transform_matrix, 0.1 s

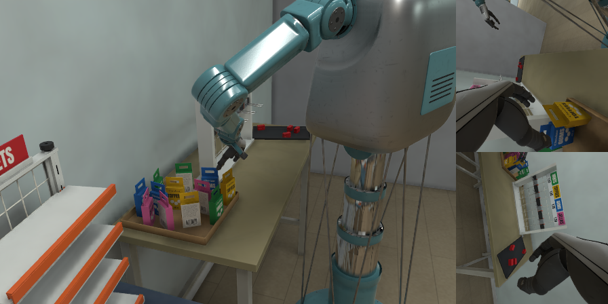R 358 -438 286, 44 -28 -85, 59 80 4, 24, tips 15 20 124, 15 74 126, 6 43 74. L 348 272 159, 48 15 -87, -29 96 1, 71, tips 15 -4 125, 24 -90 126, 6 -90 125. Base. Camera -557 990 703, 71 -57 -40, -64 -77 -4
right matrix: -0.675 0.594 0.437 0.358 0.523 0.803 -0.284 -0.438 -0.520 0.037 -0.853 0.286; gripper: 0.024; thumb: 0.015 0.020 0.124; index: 0.015 0.074 0.126; middle: 0.006 0.043 0.074
left matrix: -0.830 -0.288 0.477 0.348 -0.245 0.958 0.152 0.272 -0.501 0.009 -0.866 0.159; gripper: 0.071; thumb: 0.015 -0.004 0.125; index: 0.024 -0.090 0.126; middle: 0.006 -0.090 0.125
base: 0.000 0.000 0.000

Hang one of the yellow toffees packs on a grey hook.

right thumb: 0.016 0.019 0.124
left matrix: -0.830 -0.290 0.476 0.348 -0.248 0.957 0.150 0.272 -0.499 0.006 -0.867 0.154; gripper: 0.072; thumb: 0.015 -0.003 0.125
